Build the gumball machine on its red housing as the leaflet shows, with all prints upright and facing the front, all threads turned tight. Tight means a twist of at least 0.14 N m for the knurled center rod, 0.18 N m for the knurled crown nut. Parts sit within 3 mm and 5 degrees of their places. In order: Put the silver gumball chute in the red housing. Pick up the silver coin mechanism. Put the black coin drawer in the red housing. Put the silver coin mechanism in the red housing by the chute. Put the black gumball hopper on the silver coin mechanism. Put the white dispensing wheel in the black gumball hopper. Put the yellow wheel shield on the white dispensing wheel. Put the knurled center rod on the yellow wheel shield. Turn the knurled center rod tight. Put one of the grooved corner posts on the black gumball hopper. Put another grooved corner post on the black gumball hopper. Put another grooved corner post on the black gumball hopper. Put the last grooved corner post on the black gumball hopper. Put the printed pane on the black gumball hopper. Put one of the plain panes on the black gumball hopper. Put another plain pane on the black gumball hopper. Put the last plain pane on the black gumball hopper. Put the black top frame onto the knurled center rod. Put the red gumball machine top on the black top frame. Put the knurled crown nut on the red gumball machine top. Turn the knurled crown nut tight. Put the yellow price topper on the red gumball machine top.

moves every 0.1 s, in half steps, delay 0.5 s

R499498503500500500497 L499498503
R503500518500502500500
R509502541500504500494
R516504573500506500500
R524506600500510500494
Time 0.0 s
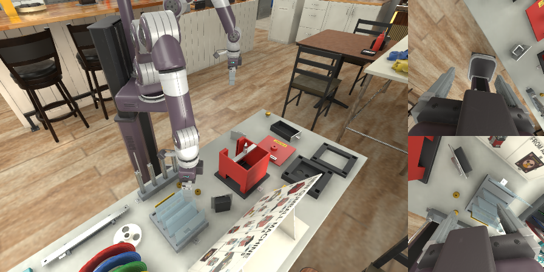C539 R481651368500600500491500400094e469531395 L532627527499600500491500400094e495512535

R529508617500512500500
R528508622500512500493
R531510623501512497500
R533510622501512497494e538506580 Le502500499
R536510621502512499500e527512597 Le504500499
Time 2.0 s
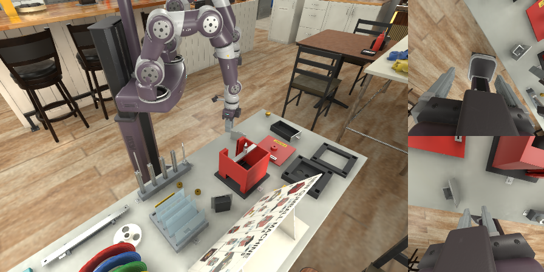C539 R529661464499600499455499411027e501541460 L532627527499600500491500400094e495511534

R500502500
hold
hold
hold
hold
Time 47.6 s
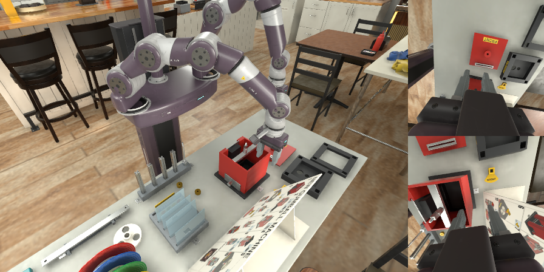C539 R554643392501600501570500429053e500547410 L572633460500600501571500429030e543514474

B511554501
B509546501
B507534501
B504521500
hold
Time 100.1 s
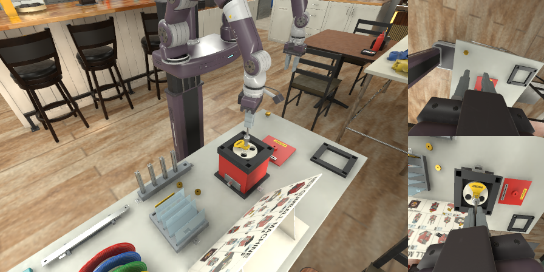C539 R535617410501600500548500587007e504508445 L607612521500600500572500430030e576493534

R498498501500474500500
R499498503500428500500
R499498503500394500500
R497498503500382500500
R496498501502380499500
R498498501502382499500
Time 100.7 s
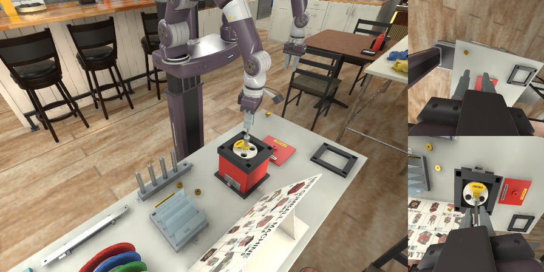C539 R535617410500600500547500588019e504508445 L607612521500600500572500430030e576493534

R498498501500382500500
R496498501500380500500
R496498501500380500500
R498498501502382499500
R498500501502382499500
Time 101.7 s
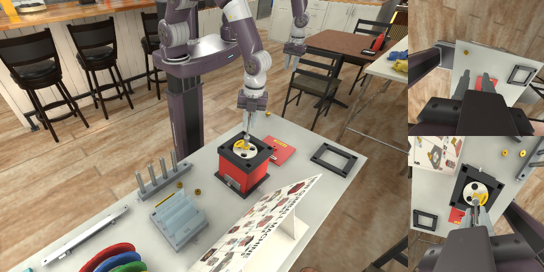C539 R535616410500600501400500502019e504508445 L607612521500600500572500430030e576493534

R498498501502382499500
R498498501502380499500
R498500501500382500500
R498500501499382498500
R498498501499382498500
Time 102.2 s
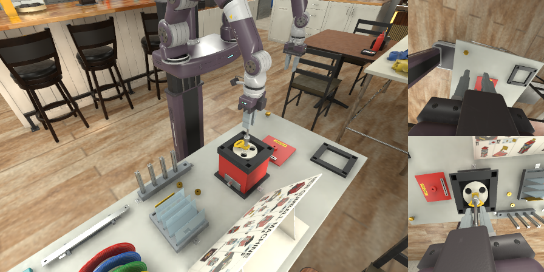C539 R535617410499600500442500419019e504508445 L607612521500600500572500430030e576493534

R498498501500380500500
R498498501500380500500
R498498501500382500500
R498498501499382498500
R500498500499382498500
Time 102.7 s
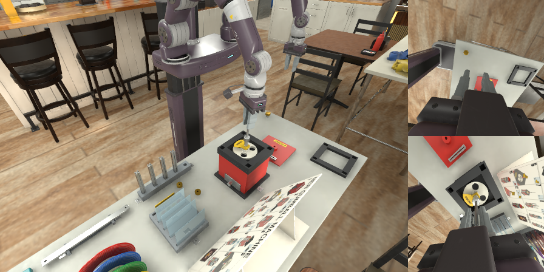C539 R535617410500600500543500410019e504508445 L607612521500600500572500430030e576493534

R498498501500406500481
R498498501500452500500
hold
hold
R498498501500526500500
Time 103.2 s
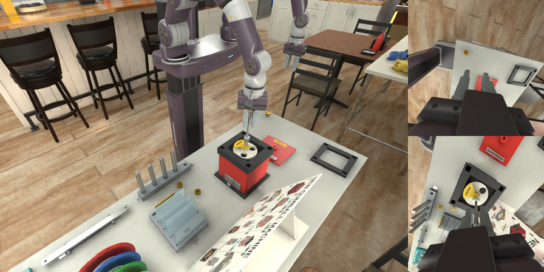C539 R535617410500600500600500506019e504508445 L607612521500600500572500430030e576493534

R498498501500572500500
R496498501500606500500
R496498501500616500500
R498498501500618500500
R498498501500620500500
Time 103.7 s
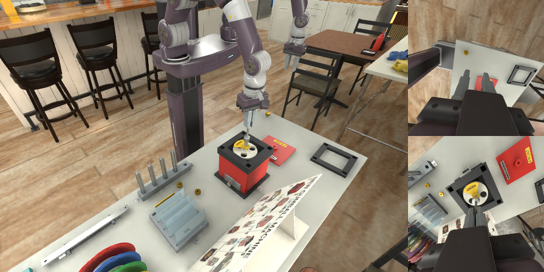C539 R535617409500600500593500537007e504508445 L607612521500600500572500430030e576493534

R499498503500620500500
R499498503500618500500
R498498501500618500500
R498498501500618500500
R499498503500620500500
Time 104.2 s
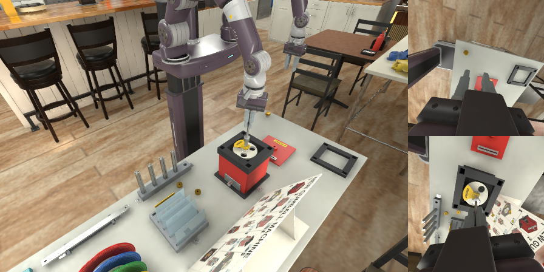C539 R535617410500600500583500444007e504508445 L607612521500600500572500430030e576493534

R499498503500620500500
R498498501500618500500
R498498501500620500500
R498498501500620500500
R498498501500618500500
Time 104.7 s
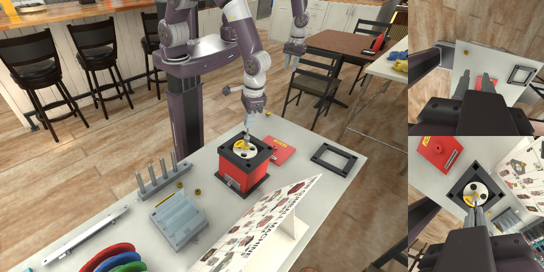C539 R535617410500600500490500400007e504508445 L607612521500600500572500430030e576493534

R498498501500618500500
R498498501500620500500
R498498501500620500500
R498498501500618500500
R498498501500618500500
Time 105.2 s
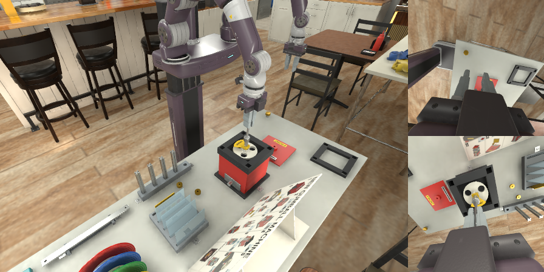C539 R535617410500600500412500452007e504508445 L607612521500600500572500430030e576493534

R498498501500618500500
R498498501500620500500
R498498501500618500500
R498498501500618500500
R498498501500620500500
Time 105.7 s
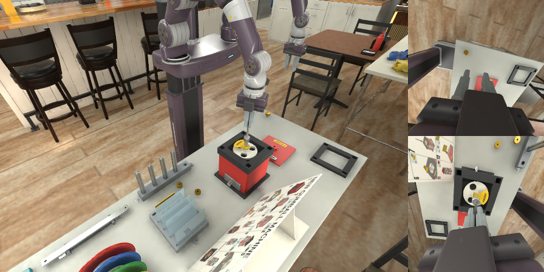C539 R535617410500600500416500555007e504508445 L607612521500600500572500430030e576493534

R498498501500594500500
R498498501500546500500
hold
R498498501500502500500
hold
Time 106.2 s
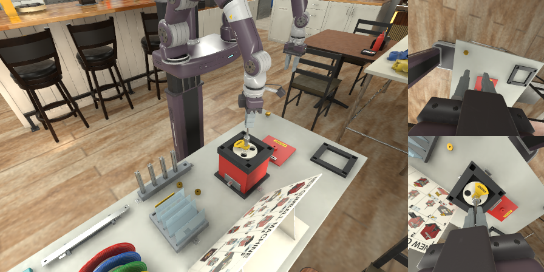C539 R535617410501600500519500598007e504508445 L607612521500600500572500430030e576493534

hold
R498498501500500500512
hold
hold
hold
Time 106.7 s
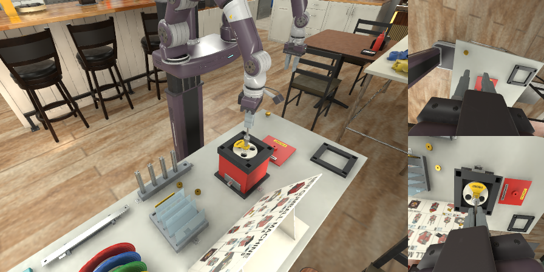C539 R535617410501600500549500587007e504508445 L607612521500600500572500430030e576493534

R497500503500474500500
R497500503500428500500
R499498503500394500500
R498498501500382500500
R498498501502382499500
R496498501502380499500
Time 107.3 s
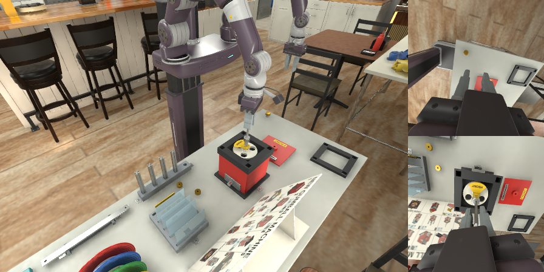C539 R535617410500600500547500588019e504508445 L607612521500600500572500430030e576493534

R496498501500380500500
R496498501500382500500
R499498503502382499500
R499498503502382499500
R496500501500382500500
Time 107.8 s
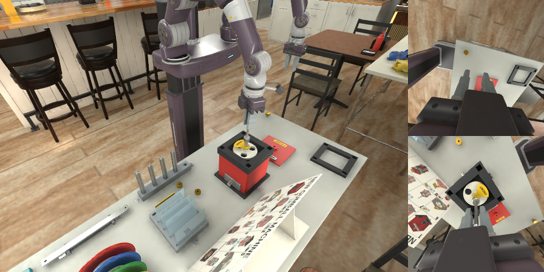C539 R535617410500600501455500589019e504508445 L607612521500600500572500430030e576493534

R496500501500380500500
R498498501500380500500
R498498501500380500500
R497498499500380500500
R497498499502382499500
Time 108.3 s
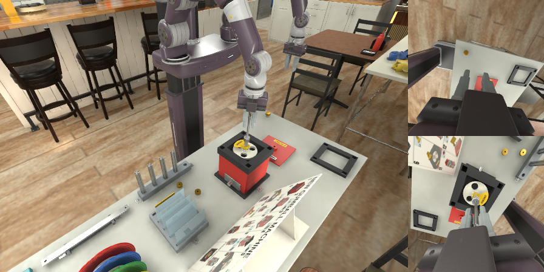C539 R535617410500600501401500513019e504508445 L607612521500600500572500430030e576493534

R498498501502382499500
R498498501500382500500
R498498501499380498500
R498498501499380498500
R498500501500382500500
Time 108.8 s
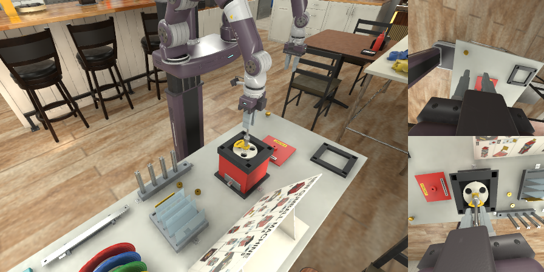C539 R535617410499600500451500413019e504508445 L607612521500600500572500430030e576493534

R498500501500382500500
R498498501500382500500
R498498501500382500500
R499498503499380498500
R499498503499382498500
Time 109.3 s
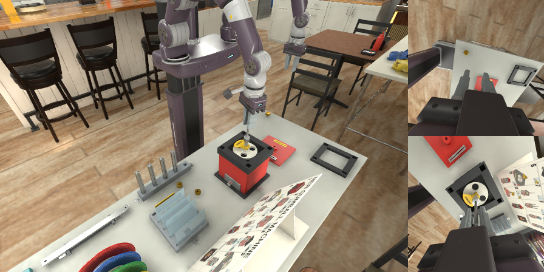C539 R535617410500600500553500415019e504508445 L607612521500600500572500430030e576493534

R498498501500406500481
R498498501500452500500
hold
hold
R498498501500526500500
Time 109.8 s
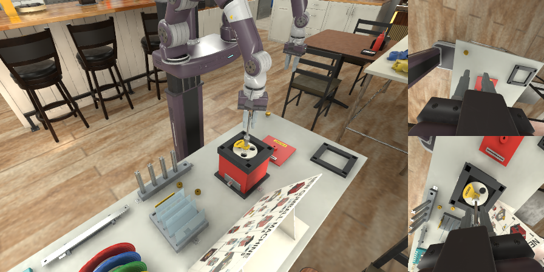C539 R535617410500600500600500506019e504508445 L607612521500600500572500430030e576493534

R498498501500572500500
R498498501500606500500
R498498501500618500500
R498498501500618500500
R498498501500620500500
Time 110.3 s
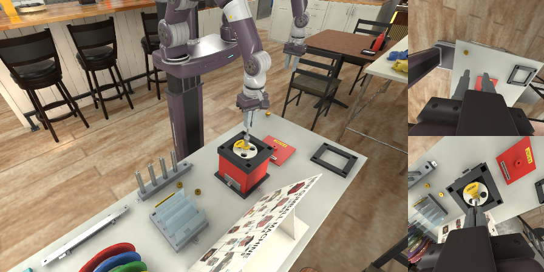C539 R535617410500600500593500536007e504508445 L607612521500600500572500430030e576493534

R498498501500618500500
R496498501500618500500
R496498501500620500500
R496498501501620502500
R496498501501618502500
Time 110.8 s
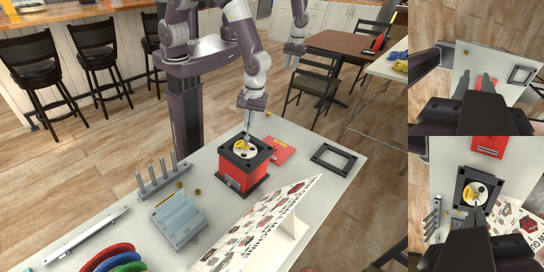C539 R535617410500600500588500453007e504508445 L607612521500600500572500430030e576493534

R496498501501618502500
R496498501501620502500
R499498503501620502500
R499498503501620502500
R499498503500618500500
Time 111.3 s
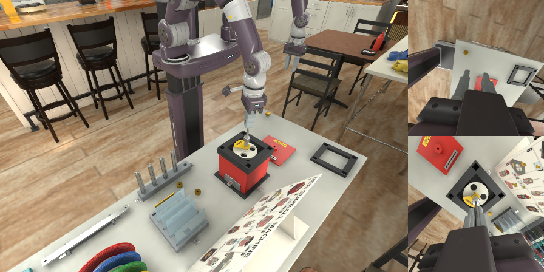C539 R535617410500600500490500400007e504508445 L607612521500600500572500430030e576493534

R499498503500618500500
R499498503500618500500
R498498501500618500500
R498498501500620500500
R498498501500620500500
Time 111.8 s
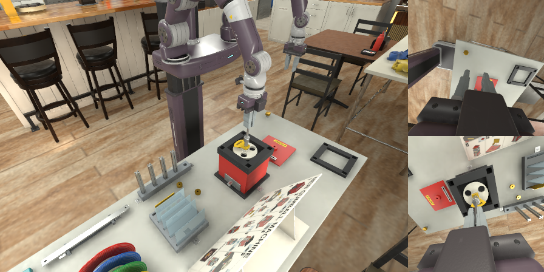C539 R535617410500600500408500462007e504508445 L606612521500600500572500430030e576493534

R498498501500618500500
R498498501500618500500
R498498501500620500500
R498498501500620500500
R498498501500620500500
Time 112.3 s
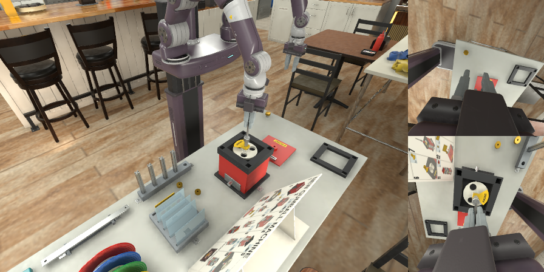C539 R535617410500600500416500554007e504508445 L607612521500600500572500430030e576493534

R498498501500592500500
R498498501500548500500
hold
hold
hold
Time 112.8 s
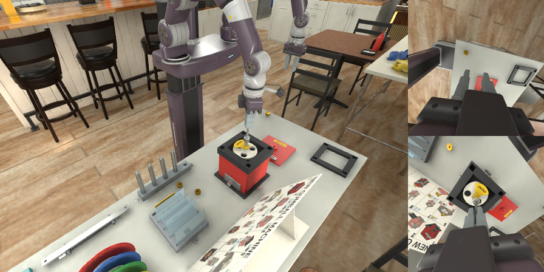C539 R535617410501600500519500598007e504508445 L607612521500600500572500430030e576493534

R498498501500500500512
hold
hold
hold
R499500503500474500500
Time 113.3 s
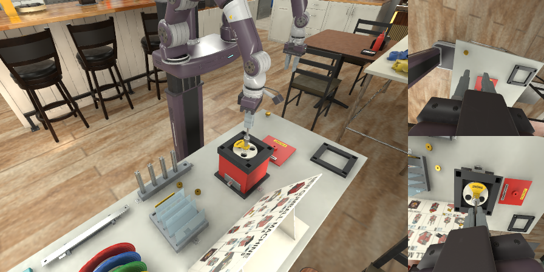C539 R535617410501600500549500587007e504508445 L607612521500600500572500430030e576493534

R499500503500428500500
R499498503500394500500
R498498501500382500500e497506503 Le504500499
R496498501502382499500
R496498501502382499500
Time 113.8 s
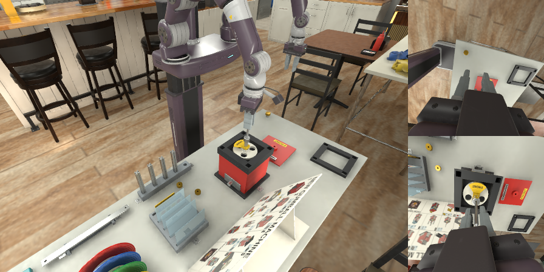C539 R535617410501600500547500588019e504508445 L607612521500600500572500430030e576493534

R498498501500380500500
R498498501500380500500
R497498503500382500500
R496498501502380499500
R496498501502382499500
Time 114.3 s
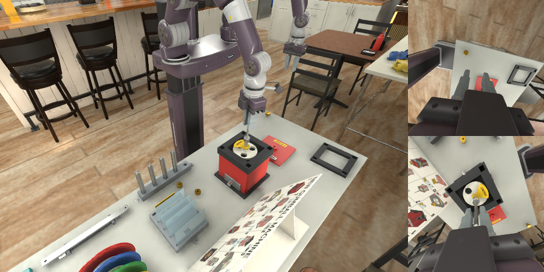C539 R535617410500600501446500584019e504509445 L607612521500600500572500430030e576493534

R498498501500380500500
R498498501499380498500
R498498501500382500500
R498498501500382500500
R498498501500382500500
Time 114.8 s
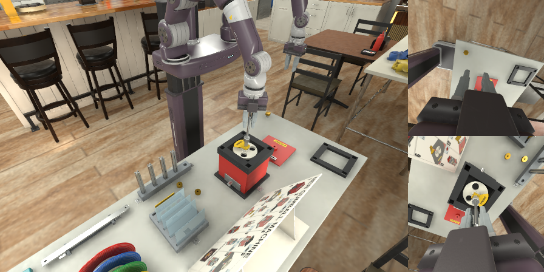C539 R535617410500600501400500492019e504509445 L607612521500600500572500430030e576493534

R497500499500382500500
R497498499500382500500
R498498501500380500500
R498498501500380500500
R498498501500382500500
